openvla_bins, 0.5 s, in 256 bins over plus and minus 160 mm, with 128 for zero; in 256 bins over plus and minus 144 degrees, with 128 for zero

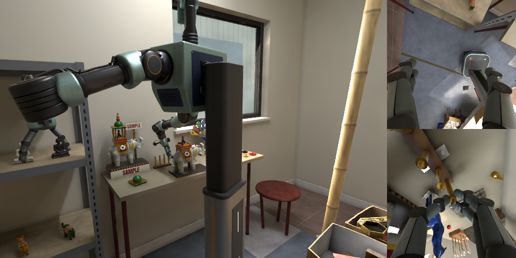R -186 193 1615, 27 88 39, -15 -36 92, 2, tips 0 -10 145, 12 12 147, -12 6 146. L -554 87 804, 2 98 18, 59 -16 79, 126, tips 0 75 145, 12 -74 147, -12 -74 147. Base. Camera 550, -2 -98 -17

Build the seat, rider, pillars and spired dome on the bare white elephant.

130 95 121 129 126 128 0 128 128 128 128 128 128 128 128 128 128 128 128 128 128 128 255 128 128 128 128 128 128 128 128 128 128 128 128
